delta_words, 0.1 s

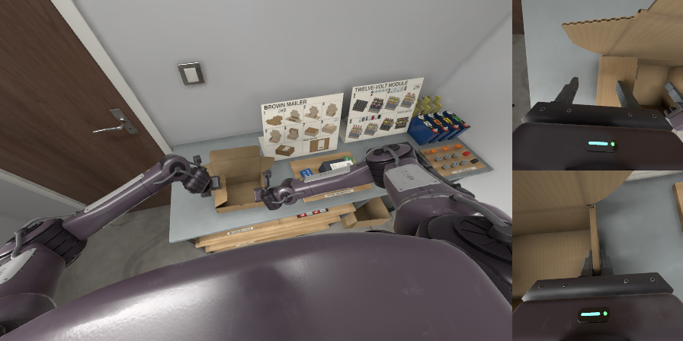R 38 752 360, -10 81 57, 98 0 17, 9. L -193 654 320, -6 94 34, 98 0 18, 71. Base. Head -12 58. Camera 779, 0 85 53, 100 0 0

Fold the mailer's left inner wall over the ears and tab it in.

R left 1 down 2 tipaway 1 close 3 L right 19 down 17 away 3 tipaway 0 open 1 B500500500
